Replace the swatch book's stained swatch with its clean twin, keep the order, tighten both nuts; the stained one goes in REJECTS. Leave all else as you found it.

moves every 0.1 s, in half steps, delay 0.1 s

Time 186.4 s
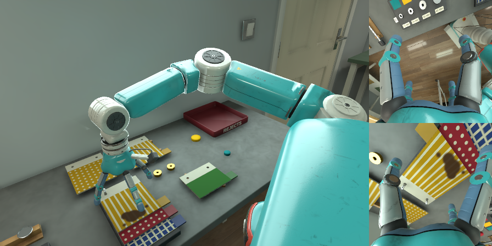C529 R458609367500600500420500440126t500427623i596500608m500573623r404500609e517545408 L426546276500600501547500588126t500573623i573500623m500427623r427500623e458526220

R504532498500498500500e496514500
R502532498e496512498
R502526498e498510500
R502520500
R502510500
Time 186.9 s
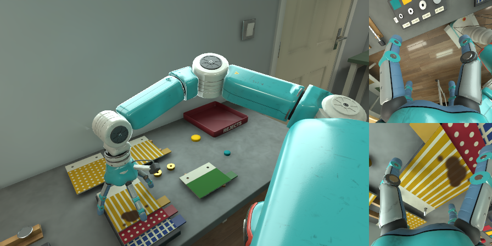C529 R458617366500600500421500439126t500427623i596500608m500573623r404500609e516549408 L426546276500600501547500588126t500573623i573500623m500427623r427500623e458526220

hold
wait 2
Rt500509500m500492500
Rt500512500m500488500
Rt500512500
Rm500496500
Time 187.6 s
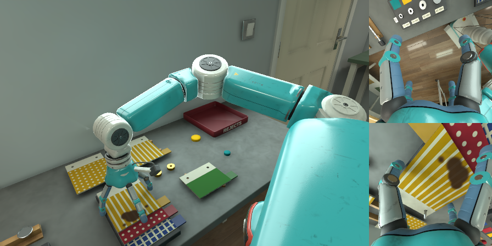C529 R458619366500600500421500439118t500435624i596500608m500566624r404500609e516549408 L426546276500600501547500588126t500573623i573500623m500427623r427500623e458526220

Rt500500501i499500501m500495502r501500501
Rt500503503i496500504m500488504r505500504
R502490498t500504502i495500504
R502478498t500509502i495500504m500488502r505500504
R502468500t500509501i495500504m500490501r505500504
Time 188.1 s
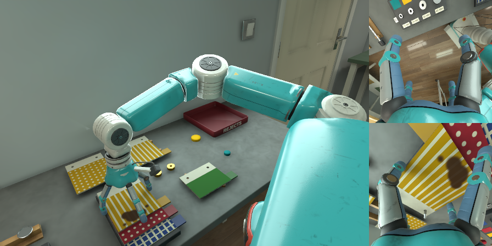C529 R458618366500600500421500439116t500434624i594500611m500564624r407500611e516549408 L426546276500600501547500588126t500573623i573500623m500427623r427500623e458526220

R502464500i495500504r505500504
R502460500i494500504r506500504
R502458500i494500504m500488502r506500504
R502468498i494500504r506500504
R500484498i494500503r506500503
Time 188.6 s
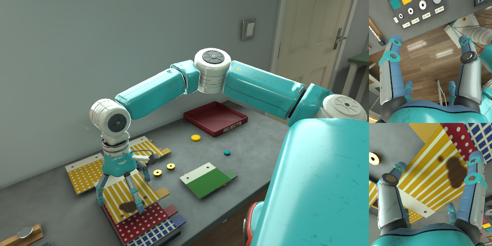C529 R458609366500600500421500439116t500436624i586500617m500565624r415500617e517545408 L426546276500600501547500588126t500573623i573500623m500427623r427500623e458526220

R500494500
Ri497500502r504500502
Ri496500502r505500503
R504490502
R506476506i498500501
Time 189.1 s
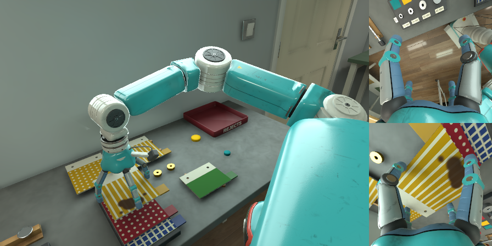C529 R458607366500600500421500439116t500436624i580500620m500565624r419500619e517544408 L426546276500600501547500588126t500573623i573500623m500427623r427500623e458526220

R517470524i498500501r503500501
R533478553e537482547
R548488575e553482565
R552494585r505500502
R554496587
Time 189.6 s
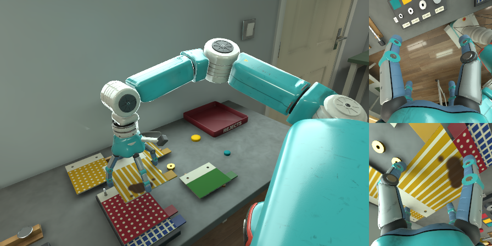C529 R466602379500600500421499439116t500436624i579500621m500564624r419500619e528540421 L426546276500600501547500588126t500573623i573500623m500427623r427500623e458526220

R554498585
R554498585
R554498587e571498550
R552496587e573496544
R552496587e571500538
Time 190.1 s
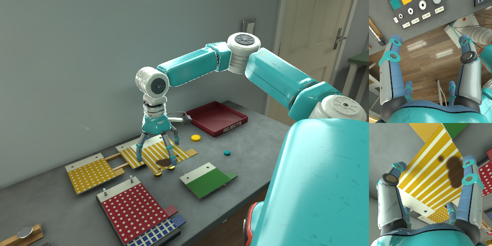C529 R481602404500600500421500439116t500436624i579500621m500564624r420500619e548540436 L426546276500600501547500588126t500573623i573500623m500427623r427500623e458526220

R554498587e573502534
R554498587
R552496585
R552496585
R554498587
